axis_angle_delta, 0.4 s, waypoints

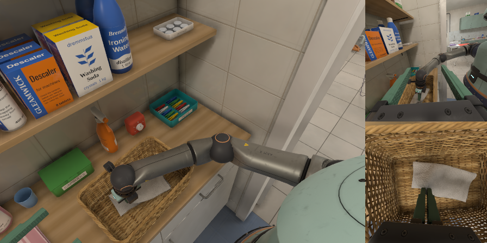R 520 81 961, 23 -4 -97, -10 -99 2, 4. L 388 256 1314, 19 -98 -7, -98 -18 -4, 80. Camera 141 200 1725, 48 -49 -73, -72 -69 -1

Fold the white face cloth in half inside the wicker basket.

right position: 0.3 0.7 -2.4; rotation: 0.07 -0.12 -0.99 2.5; gripper: 0.0
left position: 0.0 0.0 0.0
